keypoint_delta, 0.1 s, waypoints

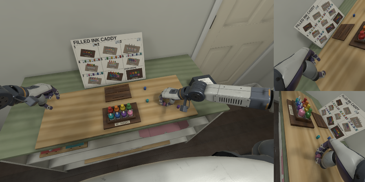R 162 619 376, -5 100 3, -84 -6 54, 7, tips 15 35 124, 23 56 125, 6 57 125, -10 40 64, -21 39 58. L -384 484 303, 0 100 0, -21 0 -98, 25, tips 15 -19 125, 15 -74 125, 6 -43 74, -10 -40 66, -22 -39 59. Base. Camera 1448, 0 80 60, 100 0 0

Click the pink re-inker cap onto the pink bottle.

R500494500494500504506500496t501512496i499494498m500495498r500500497l501500498 L500500499500500506499500497t500500500i501500500m500500499r500500500l500500500 B500501500
